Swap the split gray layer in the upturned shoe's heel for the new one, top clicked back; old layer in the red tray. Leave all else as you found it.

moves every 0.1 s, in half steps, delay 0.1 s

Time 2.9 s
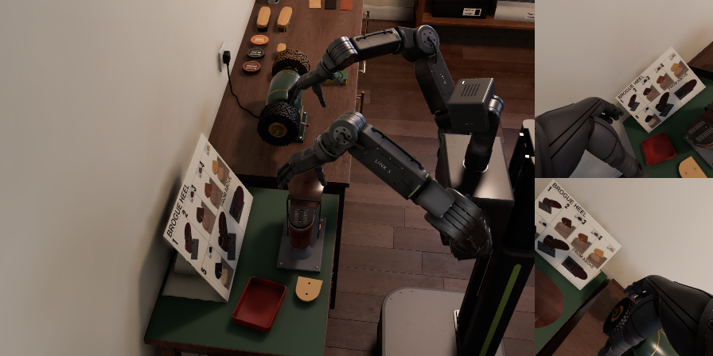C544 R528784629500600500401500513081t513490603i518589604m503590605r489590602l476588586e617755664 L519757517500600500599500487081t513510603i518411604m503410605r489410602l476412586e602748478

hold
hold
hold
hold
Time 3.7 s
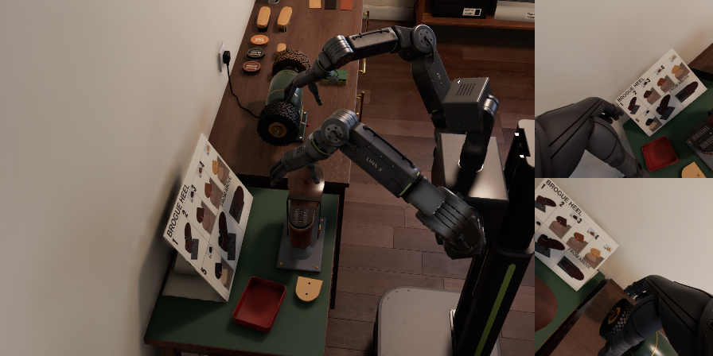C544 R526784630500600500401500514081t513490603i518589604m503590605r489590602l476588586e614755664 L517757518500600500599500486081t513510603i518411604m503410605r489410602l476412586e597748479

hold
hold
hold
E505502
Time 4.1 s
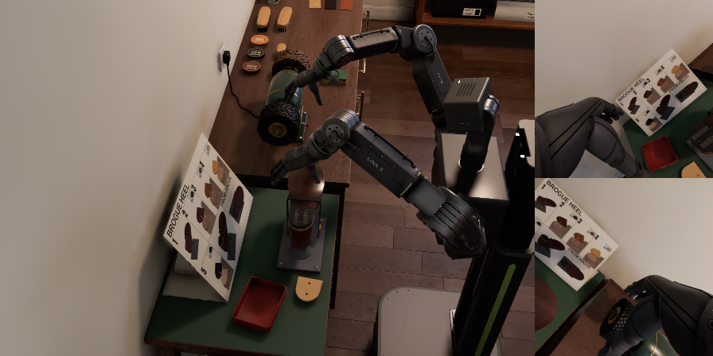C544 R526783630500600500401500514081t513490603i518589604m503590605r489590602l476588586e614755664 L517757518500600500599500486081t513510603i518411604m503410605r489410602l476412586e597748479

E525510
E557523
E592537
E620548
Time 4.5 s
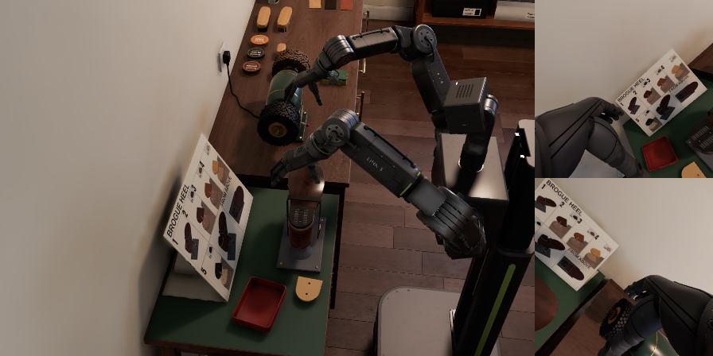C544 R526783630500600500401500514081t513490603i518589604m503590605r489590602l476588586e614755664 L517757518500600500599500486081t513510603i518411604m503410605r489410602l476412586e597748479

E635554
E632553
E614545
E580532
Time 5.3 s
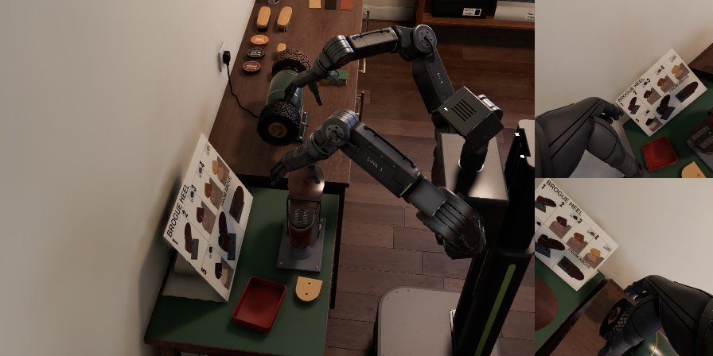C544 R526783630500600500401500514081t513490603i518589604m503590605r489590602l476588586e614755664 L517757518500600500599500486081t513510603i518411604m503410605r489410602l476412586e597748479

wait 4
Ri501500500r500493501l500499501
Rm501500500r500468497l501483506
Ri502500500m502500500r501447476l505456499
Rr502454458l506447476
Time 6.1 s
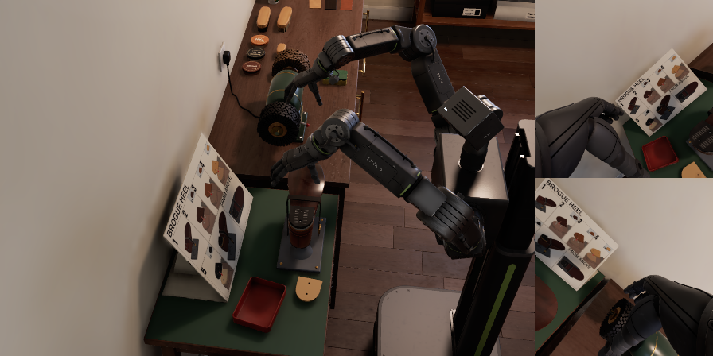C544 R526783630500600500401500514081t513490603i518589604m503590605r489579603l476584588e614755664 L517757518500600500599500486081t513510603i518411604m503410605r489410602l476412586e597748479

Rr501476461l504464460
Rr500496477
Rr500499494l500501485
Rr501500498l501500497
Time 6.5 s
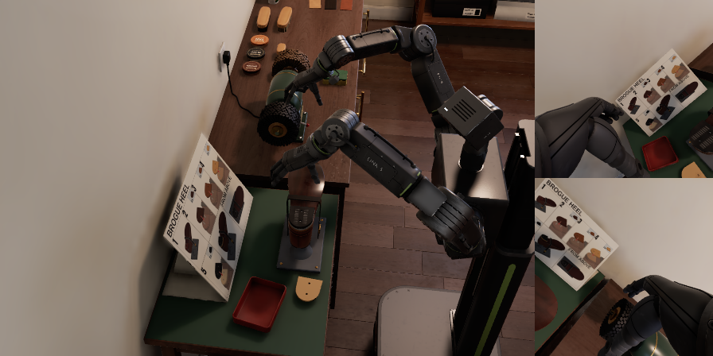C544 R526783630500600500401500514081t513489603i520589604m505590605r491534561l482532555e614755664 L517757518500600500599500486081t513510603i518411604m503410605r489410602l476412586e597748479

Rr501500498l501500498
Rr501500498 Li501500500r500507501l500501501
Rr500500498 Lm501500500r500532497l501517506
Rr500500498l500500499 Li502500500m502500500r501553476l505544499
Lr502547460l506553476
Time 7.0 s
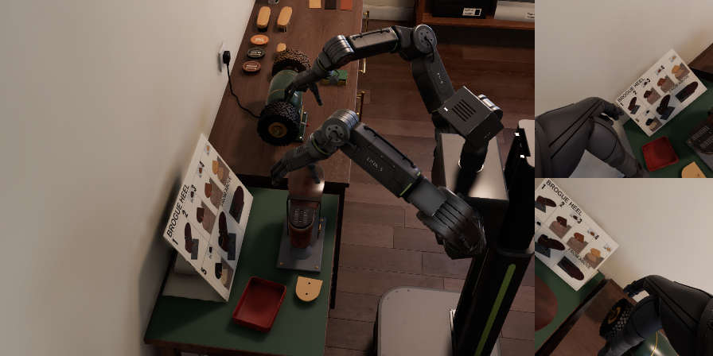C544 R526783630500600500401500514081t513489603i520589604m505590605r492534557l482533551e614755664 L517757518500600500599500486081t513510603i518411604m504410605r489420603l477416588e597748479

Lr501524458l504536460
hold
Lr501500493l500499485
Lr501500498l500500496
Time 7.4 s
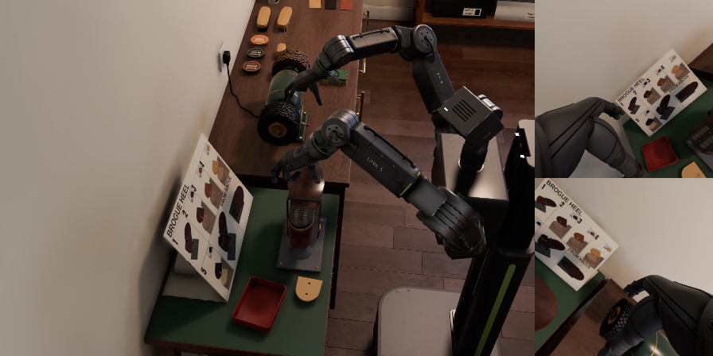C544 R526783630500600500401500514081t513489603i520589604m505590605r492534556l482533550e614755664 L517757518500600500599500486081t513511603i520411604m505410605r491466559l482468555e597748479

R502500494t500504501i500496501m500498500 L503504497t500496501i500504501m500502500r500500498l501500497
R501502483t500517504i500490503m500491501r500500498l500500499 L501514492t500483504i500510503m500509501r500500497
R500508459t500504501i500496501m500498500r500500499l500500499 L501534478t500496501i500503501m500502500
R500514430t500498500i500502500l500500501 L498560464t500502500i500498500
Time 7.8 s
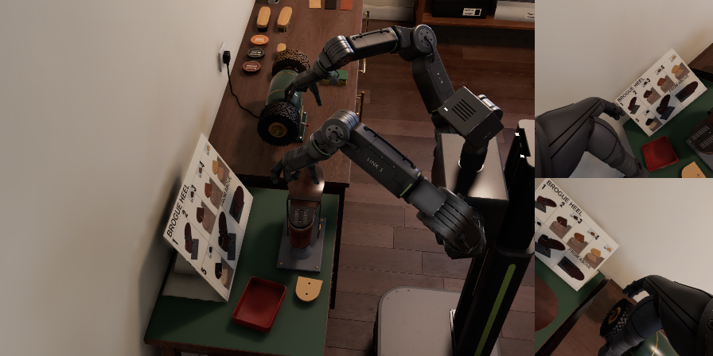C544 R526784629500600500401500514080t513494605i520585605m505587605r492534555l482533550e614755664 L517758517500600500599500486079t513506605i520415605m505413605r492466556l482467550e597748478

R498522403t500493498r500500501l500500501e473478451 L498584449t500507498
R496526383e466474437 L497600440
R496528372e463474425 L496610433500502500500
R498530368e459478419 L496614433
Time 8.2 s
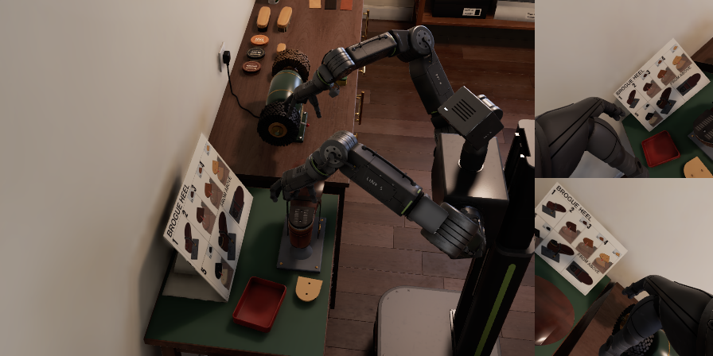C544 R526787616500600500401500514081t513493604i520585606m505587605r492534555l482533550e610752657 L516770511500600500599500486081t513507604i520414605m505413605r492467555l482467550e599753469

R498530368e458482415 L496616433
R498530368e458486410 L495614435
R497530370e458490406 L496608439
R497530370e458496401 L498596445
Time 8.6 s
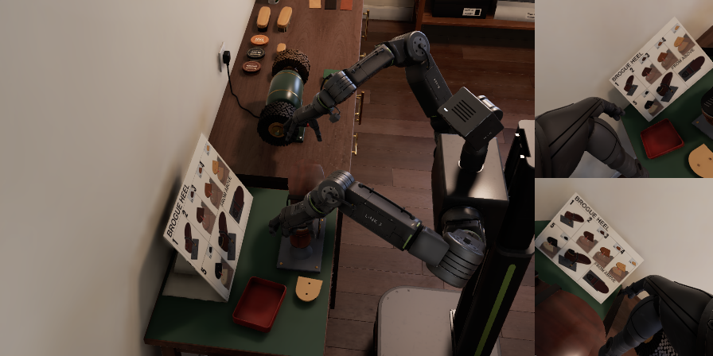C544 R525792594500600501401500514081t513492604i520585606m505587605r492534556l482533550e603748644 L515789499500600500599500485081t513508604i520413605m505413605r492467555l482467550e601764458

R497532370e458502399 L499578456
R497532370e460508396 L500554470
R496534372e460516396 L501532483
R498536373499502502500e451532402
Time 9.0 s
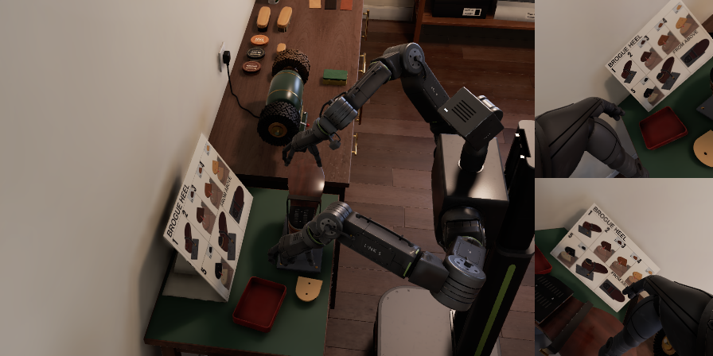C544 R524797572501600501401500514081t513492604i520585606m505587605r492534556l482533550e597748627 L514803491500600500599500485081t513508604i520413605m505413605r492467555l482467550e602772451

R499540382e444548417 L503504499
R499542395e440560433
R499540421497500501500e450556450
R500534450e463544469
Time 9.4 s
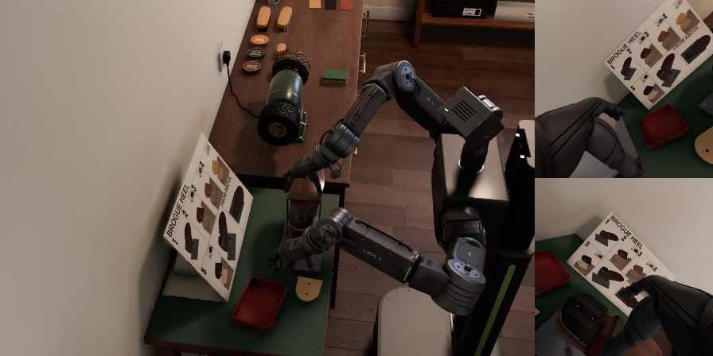C544 R523803552500600501401500515081t513492604i520585606m505587605r492534556l482533550e589754613 L514805490500600500599500485081t513508604i520413605m505413605r492467555l482467550e602774450

R502524475e476528485
R502512490
R503504497
hold
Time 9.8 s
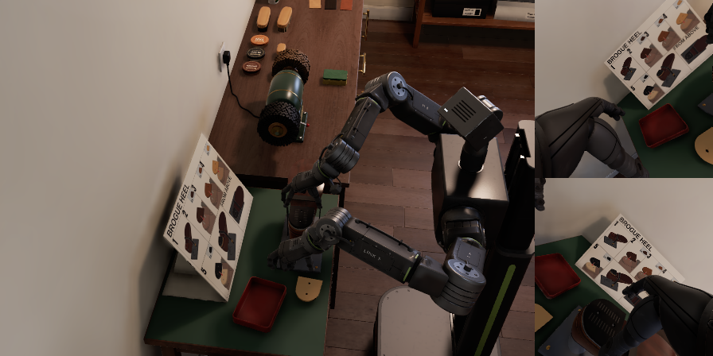C544 R523808546500600500401500515081t513492604i520585606m505587605r492534556l482533550e584760609 L514805490500600500599500485081t513508604i520413605m505413605r492467555l482467550e602774450

hold
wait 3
R503498503 L504498502
R505498504 L506496502
hold
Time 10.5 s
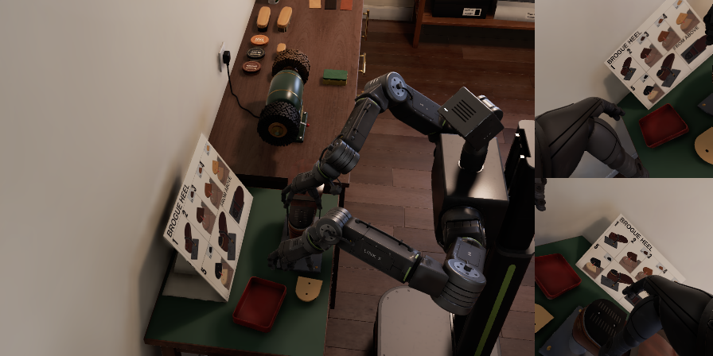C544 R523808545500600500401500515081t513492604i520585606m505587605r492534556l482533550e584760609 L514805490500600500599500485081t513508604i520413605m505413605r492467555l482467550e602774450

R505498504
hold
hold
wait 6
R501508503
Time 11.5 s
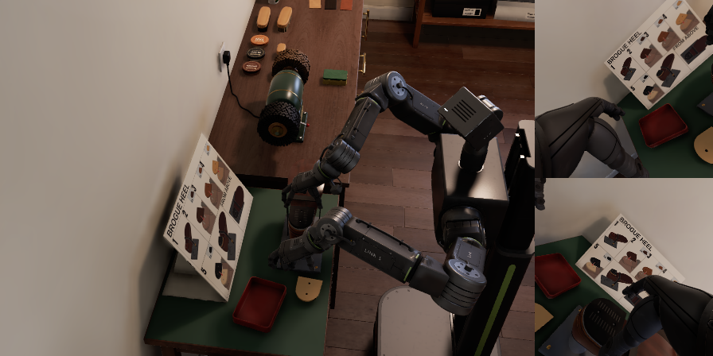C544 R523808546500600500401500515081t513492604i520585606m505587605r492534556l482533550e584760609 L515805490500600500599500485081t513508604i520413605m505413605r492467555l482467550e602774450

R499518502e486518503
R497534501e476530505
R495542502e470538509
R497542501e470538509
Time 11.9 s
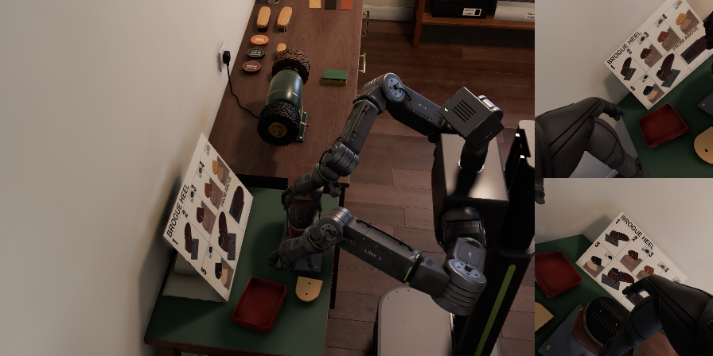C544 R522812546500600500401500515081t513492604i520585606m505587605r492534556l482533550e582762610 L515805490500600500599500485081t513508604i520413605m505413605r492467555l482467550e602774450

R499536502t500505501i500499500m500497500e475532507
R502526501t500507501i500497500m500495500e480528507
R501518503i500498500m500495500e485524504
R503512503t500504500i500501499m500495500e485522504
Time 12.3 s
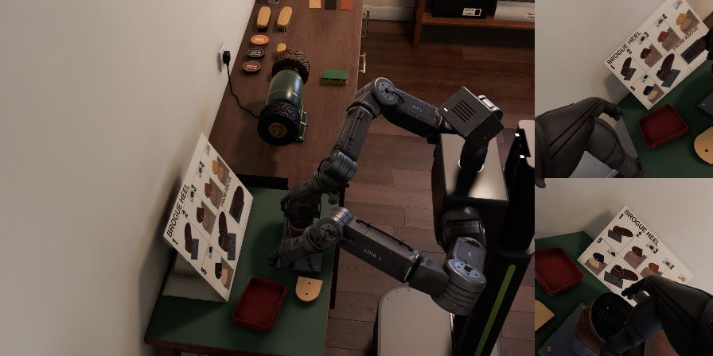C544 R522818546500600500401500515073t513497605i519580607m505584605r492534556l482533550e578767611 L515805490500600500599500485081t513508604i520413605m505413605r492467555l482467550e602774450

R503508503t500503499i501503498m500495500e488518503
R504504502t500503500i501503498m500495500e491514501
Rt500504500i500508498m500495500
R502500501500498500500t500502500i500507498m500499500
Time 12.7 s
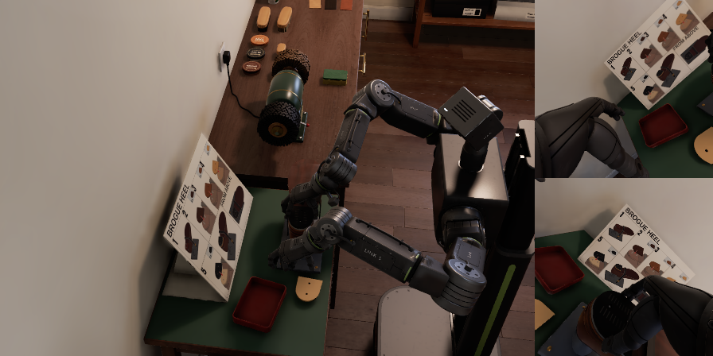C544 R522819546500600500401500515067t513500604i520580607m505579605r492534556l482533550e576770613 L515805490500600500599500485081t513508604i520413605m505413605r492467555l482467550e602774450

Rt501526499i499494501m500488499r500500499l500500499
Rt503548489i499477503m500476496r500500497l501500498
Rt506562475i498467501m499468491
Rm499467491l501500498
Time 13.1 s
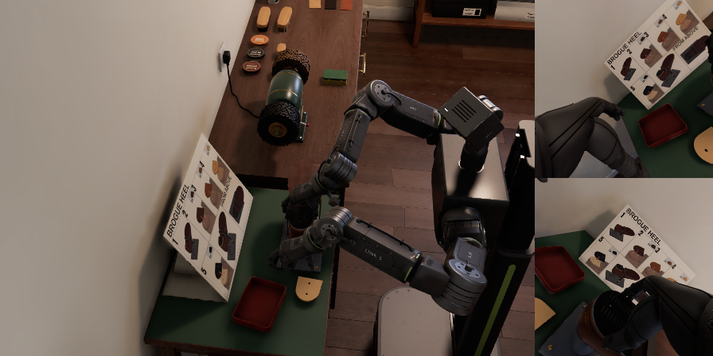C544 R522819546500600500401500514062t513504605i519579607m505578605r492534554l482533549e576770613 L515805490500600500599500485081t513508604i520413605m505413605r492467555l482467550e602774450

Rt506560473i498471498m499466490r500500498l501500498
R501498503r500500498
R501496503r500500498l500500498
R501494503r500500498l500500498
R501492503
R501488503r500500498l500500498
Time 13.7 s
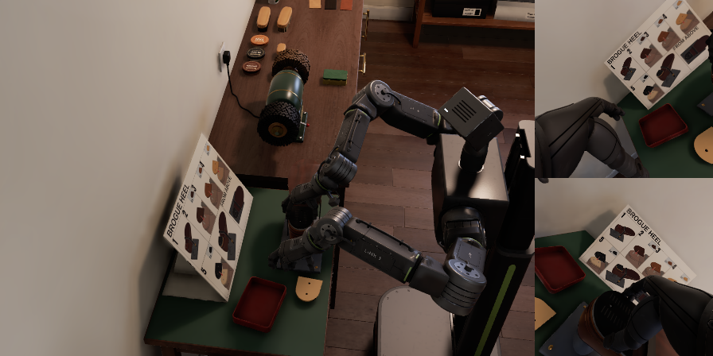C544 R522819545500600500401500514061t512504605i519577607m504577605r492533550l483533546e576770613 L515805490500600500599500485081t513508604i520413605m505413605r492467555l482467550e602774450

R501484503
R503480503
R503476503i499474499r499501499l500501499
R503476503
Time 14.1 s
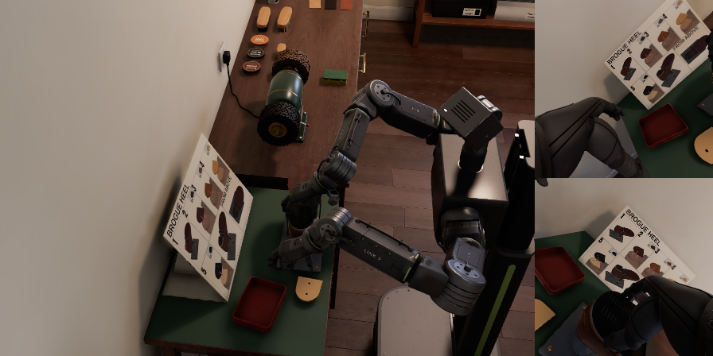C544 R522817546500600500401500514061t513504605i518577607m504577605r492533549l482533544e576770613 L514805490500600500599500485081t513508604i520413605m505413605r492467555l482467550e602774450

R501480503
R502480501e508490492
R502480501t504559474i499472499r500501499l500501499e510486491
R504484502
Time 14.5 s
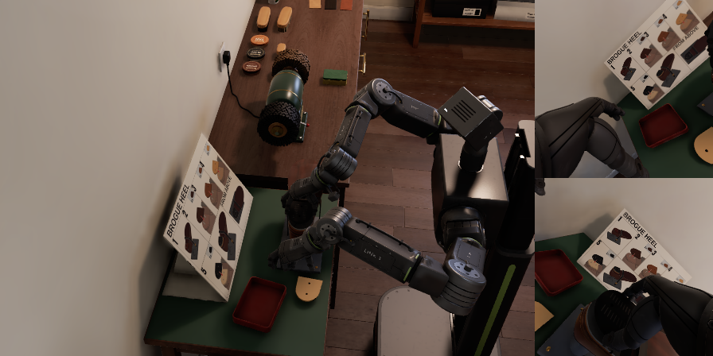C544 R522814546500600500401500514061t514504605i518578607m503577605r491534548l482534544e577769612 L514805490500600500599500485081t513508604i520413605m505413605r492467555l482467550e602774450

hold
hold
hold
hold
hold
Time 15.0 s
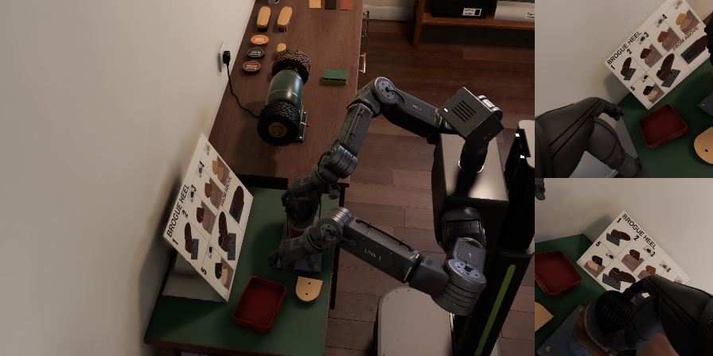C544 R522813546500600500401500514061t513504605i518578607m503578605r491535547l482535543e578767612 L515805490500600500599500485081t513508604i520413605m505413605r492467555l482467550e602774450

R505498513t503554479i500476499m501469492r500501499 L504500517
R507498529t503551483i500479500m502472494 L507504535
R511498559t502548486i500482501m501474495e514476549 L510510568
R514496589t503545488i499483501m500475495e532456568 L515516598
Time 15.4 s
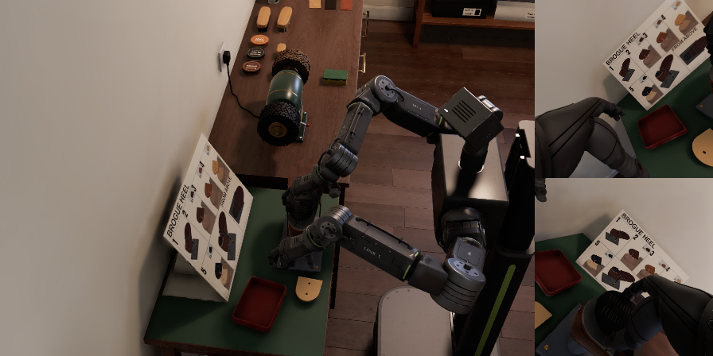C544 R522813548500600500401500514061t511504605i520578607m506578605r492536547l482535543e578767613 L515805493500600500599500485081t513508604i520413605m505413605r492467555l482467550e602773451

R519496613t503543489i499484501e543450586 L518520625
R522496627t504541490i499484501m500475495e543462601 L521522639
R523496634i499485501e548470606 L521524644
R522496636t504540491m500476496e553474604 L521526644
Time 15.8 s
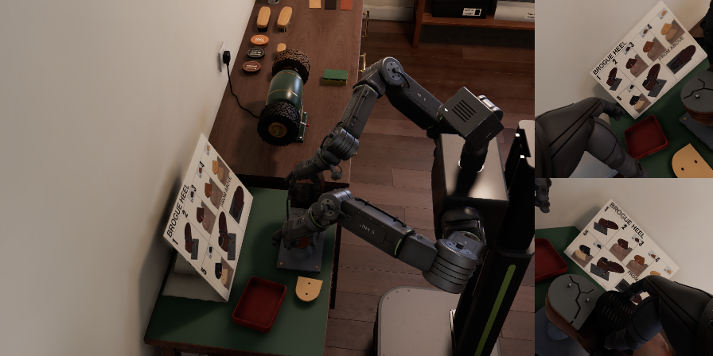C544 R525812568499600500401500514062t511504605i520578607m506579605r492536547l482535543e586758632 L517809515500600499599500486081t513508604i520413605m505413605r492467555l482467550e597763461

R522496636t504539491i498486501e556484603 L520528635502502501500e449464572
R523496634e553498604 L520524620e446486560
R521498622m499477496 L517520592e450502541
R518498606 L512512564e461506529
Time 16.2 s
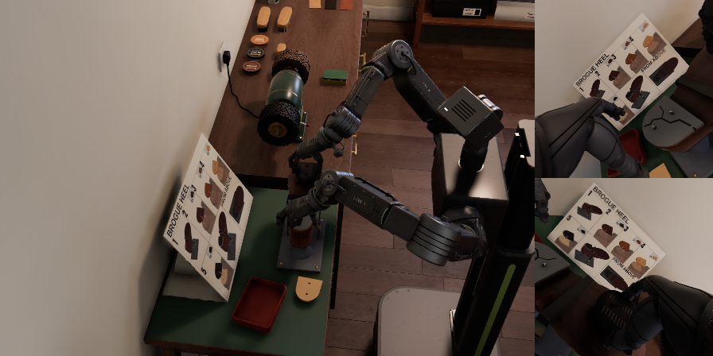C544 R528812588500600499401500514062t512504605i520579607m506579605r492536547l482535543e593756645 L520813533500600499599500485081t513508604i520413605m505413605r492467555l482467550e591758470

R514498578 L507506535e478506517
R509498554 L504502515e488504508
R507498529t503538492
hold
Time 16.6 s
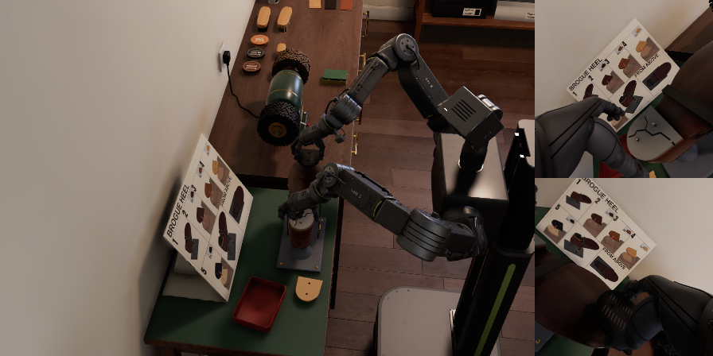C544 R530812601500600500401500514062t512504605i519579607m506579605r492536547l482535543e600759658 L521814540500600500599500485081t513508604i520413605m505413605r492467555l482467550e586759473

R503498503
hold
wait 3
R503498499 L501498498
hold
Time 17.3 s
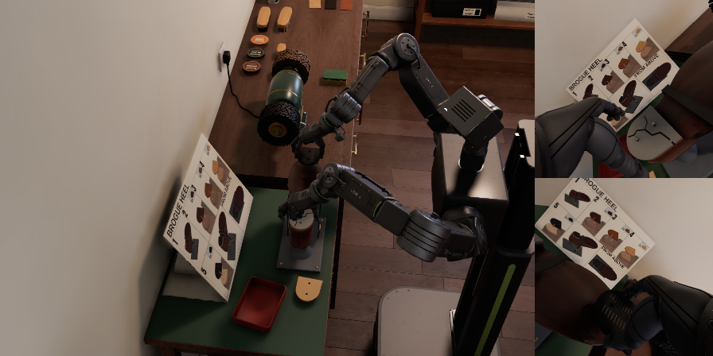C544 R530812601500600500401500514062t513504605i519579607m506579605r492536547l482535543e600759658 L521814540500600500599500485081t513508604i520413605m505413605r492467555l482467550e586759473

hold
hold
hold
R503500499
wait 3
R502498501
L503500503
L504502511e491504505
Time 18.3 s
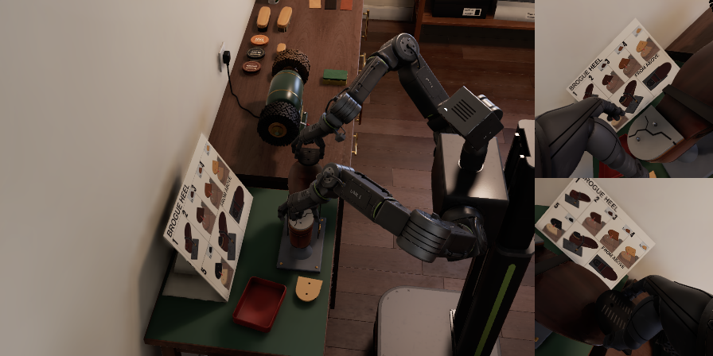C544 R530812601500600500401500514062t513504605i519579607m506579605r492536547l482535543e600759658 L521814539500600500599500485081t513508604i520413605m505413605r492467555l482467550e586759473

L507508520e481508509
L509514530500498500500e473514512
L509520530e468518513
L509522525e470520509
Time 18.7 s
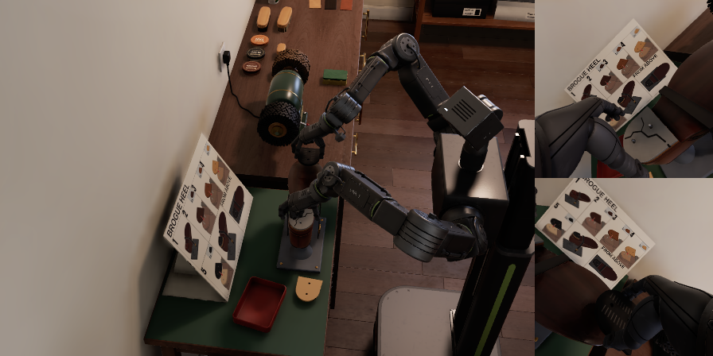C544 R530812601500600500401500514062t513504605i519579607m506579605r492536547l482535543e600759658 L521816542500600500599500485081t513508604i520413605m505413605r492467555l482467550e584760474

L506522516t500493501i500505500m500505500e475522502
L505518509e481522498
L504514502t500494500i500505500m500505500e485522496
Rt504538492m499477496 L502508501t500496500i500505500m500505500e485520494
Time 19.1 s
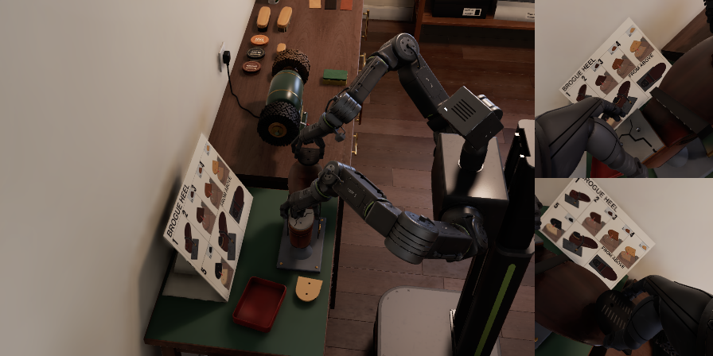C544 R530812601500600500401500514062t513504605i519579607m506579605r492536547l482535543e600759658 L522819545500600500599500486073t513503605i520418605m505417605r492467555l482467550e580763475

Lt500496500i500505500m500505500e489516495
L502502501t500495500i500505500m500505500
L503502499t499500500i500499500m500501500
Lt500487501i500507501m500506500
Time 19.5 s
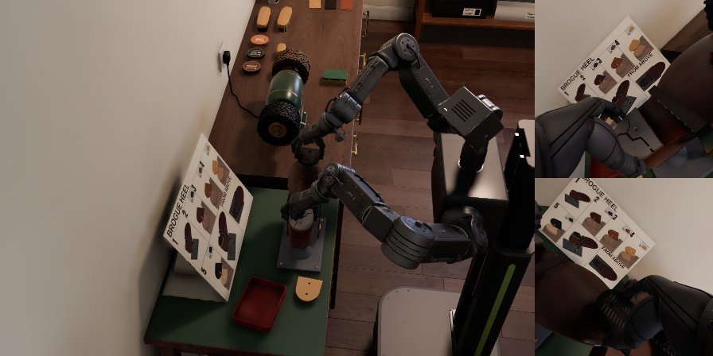C544 R530812601500600500401500514062t515504605i519579607m504578605r492536547l482535543e600759658 L522821545500600500599500486066t513500605i520421605m505421605r492467555l482467550e578765474

Rt500538492 Lt501472498i499515501m500513499r500500498l500500498
Lt503460493i499522499m500520497
Lr500500497
Li499522499m499520497l501500498
Rt499538492i500486501 L502498501i498522499r500500498
L502496501r500500498l500500498
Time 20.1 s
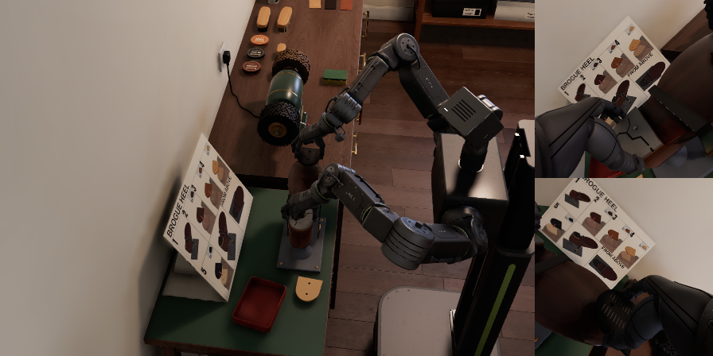C544 R530812601500600500401500514062t515504605i519579607m504578605r492536547l482535543e600759658 L522821545500600500599500486062t512497605i520422605m505422605r492467552l482467547e578766474

L502490501
L502484501r500500498l500500498
L503474499
L502464496
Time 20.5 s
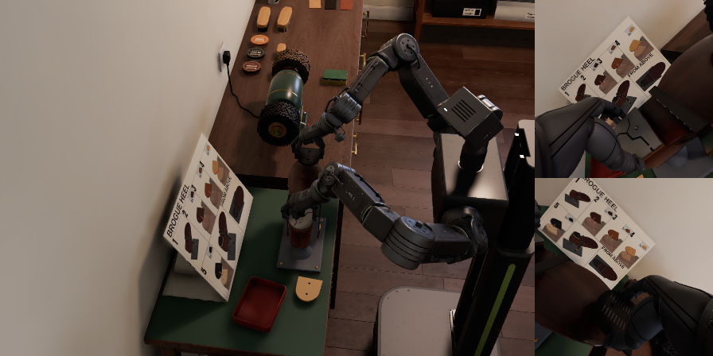C544 R530812601500600500401500514062t513504605i520579607m504578605r492536547l482535543e600759658 L522820545500600500599500486062t513497605i520422605m504422605r492467550l482467545e579765474

L497460488500498500500r500499498l500499499
L487464468499492502500
L477474442499486502500
L465484415500480500500
